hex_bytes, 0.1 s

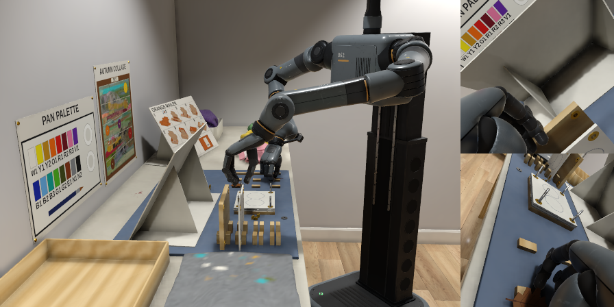R 155 544 1645, -1 100 1, -51 0 -86, 11, tips 17 28 107, 26 67 109, 6 44 72, -13 40 65. L 22 375 1151, -1 100 -4, 99 0 -15, 12, tips 17 -33 123, 25 -61 125, 6 -61 125, -14 -61 121. Base. Camera 557, -1 26 97, 100 2 0

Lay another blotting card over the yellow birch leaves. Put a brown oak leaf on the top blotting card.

800800800800800800E348008008008008008008008008008008008007FA7FE80480C8237D2DF5800800800800800800800800800800800800800800800
